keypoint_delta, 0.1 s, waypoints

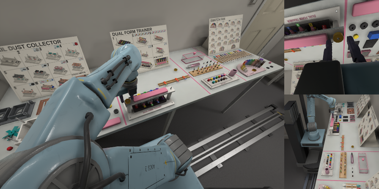R -54 376 318, -1 100 0, -90 -1 -43, 36. Base. Camera 502, 0 75 66, 100 0 0

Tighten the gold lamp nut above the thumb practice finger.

R498500503490500513507500488 B500500500
